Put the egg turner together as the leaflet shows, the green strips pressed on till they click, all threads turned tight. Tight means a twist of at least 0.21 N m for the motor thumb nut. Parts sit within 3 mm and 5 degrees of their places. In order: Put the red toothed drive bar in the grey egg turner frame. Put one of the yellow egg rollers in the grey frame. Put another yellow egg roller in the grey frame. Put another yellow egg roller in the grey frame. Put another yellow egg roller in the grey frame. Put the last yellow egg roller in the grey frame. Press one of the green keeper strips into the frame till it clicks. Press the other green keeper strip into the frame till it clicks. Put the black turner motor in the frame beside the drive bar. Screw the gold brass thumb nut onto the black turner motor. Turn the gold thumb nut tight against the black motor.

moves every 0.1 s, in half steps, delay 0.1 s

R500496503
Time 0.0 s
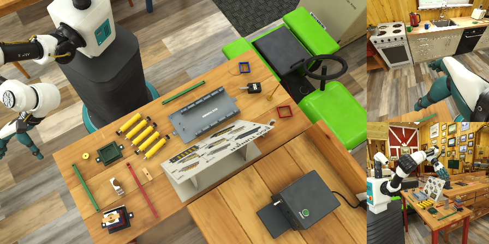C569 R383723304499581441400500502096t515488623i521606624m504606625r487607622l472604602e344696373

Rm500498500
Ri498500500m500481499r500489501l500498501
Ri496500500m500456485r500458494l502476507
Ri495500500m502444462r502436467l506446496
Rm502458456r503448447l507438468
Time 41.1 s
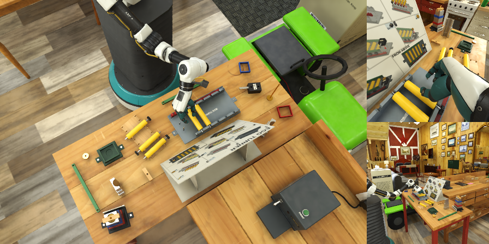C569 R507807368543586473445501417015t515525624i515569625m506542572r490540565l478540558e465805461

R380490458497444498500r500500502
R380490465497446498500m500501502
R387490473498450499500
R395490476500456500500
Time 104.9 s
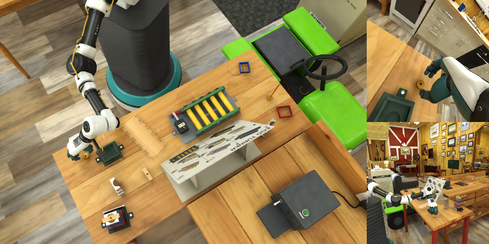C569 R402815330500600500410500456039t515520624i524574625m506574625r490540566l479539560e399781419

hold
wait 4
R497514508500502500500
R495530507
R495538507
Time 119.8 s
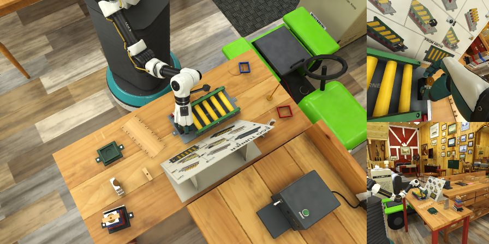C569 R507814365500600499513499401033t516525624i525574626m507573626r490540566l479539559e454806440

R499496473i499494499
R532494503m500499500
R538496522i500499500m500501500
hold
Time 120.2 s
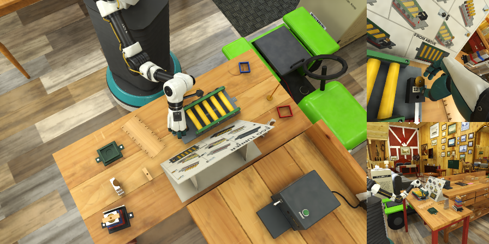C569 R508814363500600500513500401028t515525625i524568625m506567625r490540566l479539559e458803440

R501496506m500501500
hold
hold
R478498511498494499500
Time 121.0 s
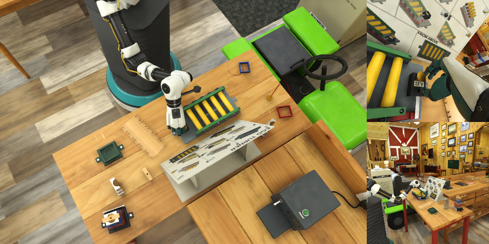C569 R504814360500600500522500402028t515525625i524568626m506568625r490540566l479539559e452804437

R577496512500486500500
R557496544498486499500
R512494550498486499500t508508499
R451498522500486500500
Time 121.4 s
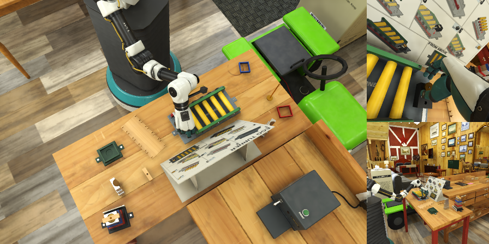C569 R514814365500600500531500405029t514524625i524568626m506568625r490540566l479539559e458805441

R421494484500486500500t500501500
R443498460500488500500m499494499
R493498458500488500500i498494499
R548494490500488500500
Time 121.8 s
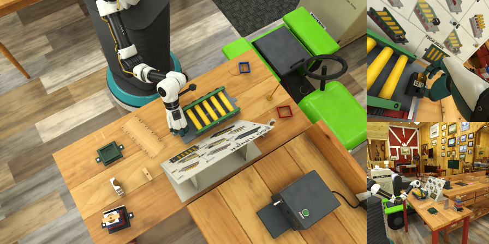C569 R504814359500600500541500409028t515525625i524568626m506568625r490540566l479539559e447804435

R575496528500486500500
R548496553498486499500
R500496549498486499500t508507500
R446498511500488500500
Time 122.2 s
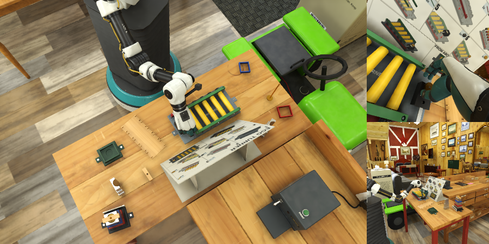C569 R513814367500600499550499414028t515525625i523568626m506568625r490540566l479539559e453806439

R426494470500488500500t501501500
R452496450502488501500t499500500
R501498457502486501500m500496499
R549496500500486500500
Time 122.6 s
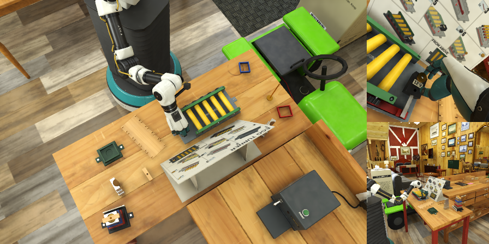C569 R505814358500600500559500419028t515525625i524568626m506568626r490540566l479539559e444802432

R568496542498486499500
R537494560498486499500
R490494549498488499500t508507499m500501500
R446498501500488500500t503503499
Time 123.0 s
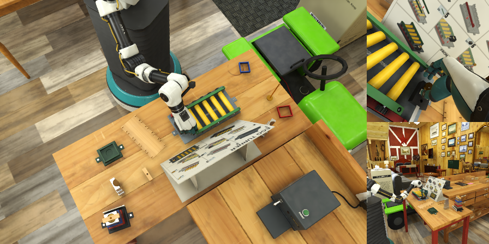C569 R513814367500600500566500425029t514524625i523568626m506568625r490540566l479539559e448805436

R433498456500486500500t501501500
R463498440502488501500t499500500m499494499
R510498458502488501500m499495499
R549494510500488500500m500499500
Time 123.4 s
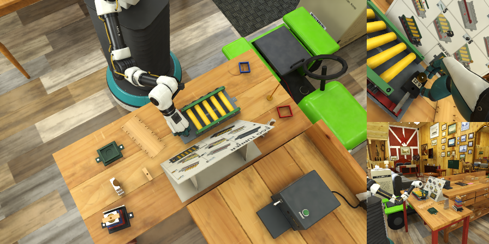C569 R506814358500600501574500432027t515526624i524568626m506568625r490540566l479539559e442800429

R559494556497486500500
R525494566498486499500
R485496550501486498500t513505501
R447498492500488500500t504503500
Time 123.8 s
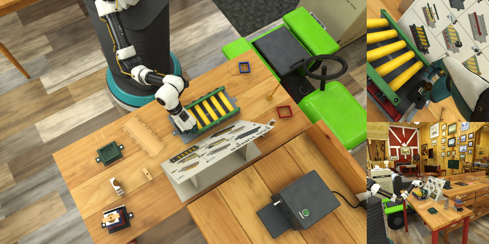C569 R512814367500600500579499439029t513524624i523568626m506568626r490540566l479539559e443804433

R444498444500488500500t501501500
R474498433500488503500t499500500
R516496460500488500500m499495498
R547494520498486499500m500499499
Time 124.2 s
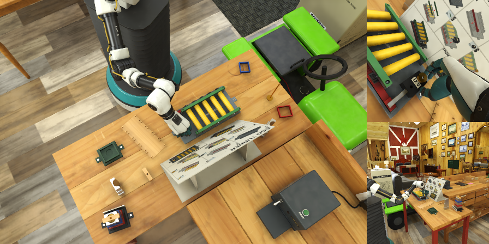C569 R506814358500600500585500447028t515525625i524569626m507569626r490540566l479539559e442797427

R546494566497488500500
R511494568500492500500
R478496543t507507500
R469498496
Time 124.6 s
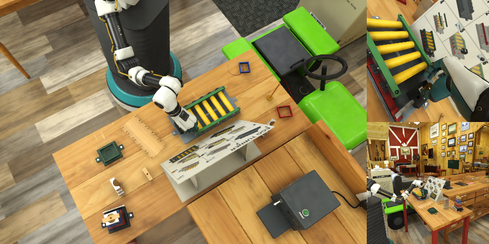C569 R510814368500600500589500454028t515525625i523568626m507568625r490540566l479539559e440802430

R485498465t500501500
R495496465m499498500
Rm499497500
Rm500499500
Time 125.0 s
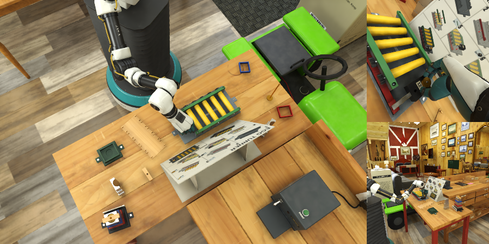C569 R509814363500600501589500454027t515526625i523568626m506569625r490540566l479539559e441799428

hold
Rt500506500i500495500m500495500
hold
Rt500506500i500494500m500495500
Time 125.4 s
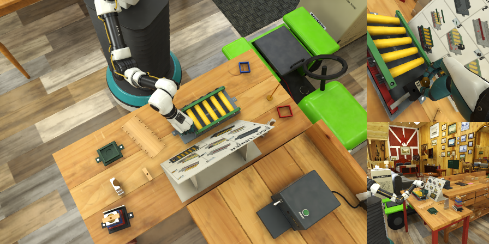C569 R509814363500600500589500454022t515528625i524566626m506566626r490540566l479539559e441799428

Rt501507498i500496499m500497499
Rt502521493i499490497m500491496r500500498l500501498
Rt504533486i497484494m499485493r500500497
R500496503500502500500t504536483i497482493m499483492l501500497
R500496503497510500500t504536483i497481493m499482492r500500497l501501498
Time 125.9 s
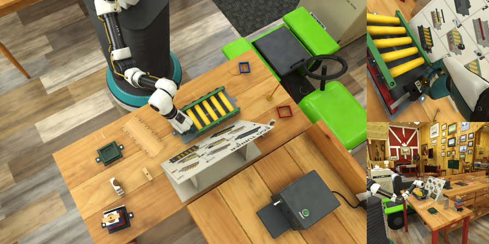C569 R509814363500600500588500453018t515531624i524564626m506564625r490540563l479540557e441800428

R502494504497522500500r500500497l501501498
R502494504500542500500l500500498
R502494504500562500500r500500497l500500498
R502494504499570502500
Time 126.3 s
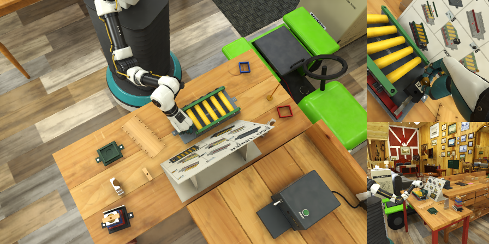C569 R509814363500600500572500430016t511532624i526562625m506564625r490540560l479540554e444803432

R500494503499572502500t509535484r500501497l500501498
R499494502500574500500t513533485i495484494l500501498
R497494500497574500500
R497494500499572502500t516531487i496486495m499483493r500501498l500501498
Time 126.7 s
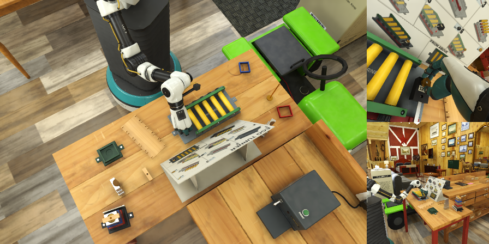C569 R509814363500600499521499402015t507532623i524562625m507563625r490541557l478541552e455805439

R500494503500572500500t516530487i497485494m499486493
R502494504499574502500t517529488m499486494r500501499
R504494505499566502500t518527489i496485494m500492496r499501499
R507494505500542500500t518526490i496484494m500495498
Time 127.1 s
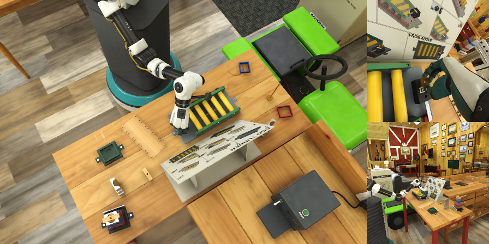C569 R507814363499600500472499404010t508535623i524563625m506557623r490542556l478542551e466800442

Rt518525490
Rt519524490i497484494r500501500
Rm500497499
Rt515518494i497488496m500498499
Rt505506499i499496499m500499500r500499500
Rt500499500i500501500m500501500
Rt501497500i500503500m500503500
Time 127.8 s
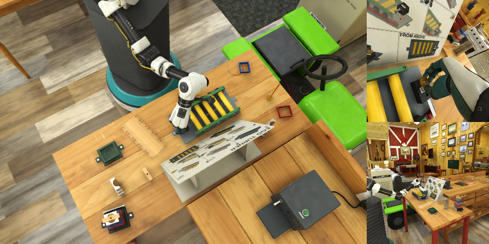C569 R508814363499600500469499405011t506534623i524564625m506557623r490542556l478542550e467798442

Rt501495500i500505500m500505500
Rt507489501i500509500m501511501r500499504l500498504
Rt510490501i500505500m501511501l500499503
Rt509493501i500502500m501511501r500499507l501498506
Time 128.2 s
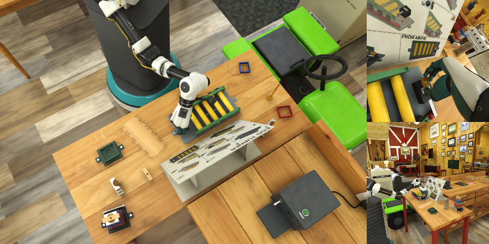C569 R509814363499600500469500405031t511524624i524572625m506569624r490541559l478541553e468798443

Rt504498501m500503501l501499502
R503494502501498498500t501501501m500499501l500500502
R510494502500494497500r500500502l500500502
R509494501500480497500m500498500r500500502
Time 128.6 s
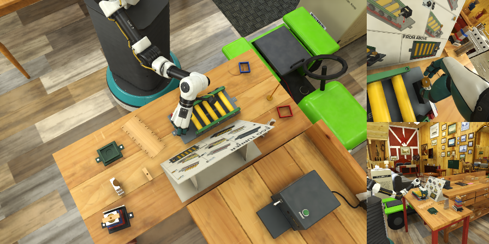C569 R510814363500600500470500405034t515522625i524571625m507572625r490541563l478540556e468798442

R503496502500466500500r500500502
R499496502500448500500r500500502l500500502
R498494503500432500500
R498496503501418498500
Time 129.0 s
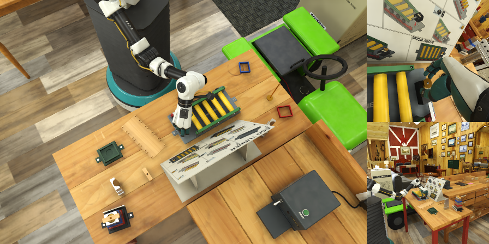C569 R511814363500600500507500400033t515523625i524571625m507571625r490541566l478540559e461802441

R499496502501408498500l501499501
R499496502500408500500
R500494503500412500500
R500494503501424498500
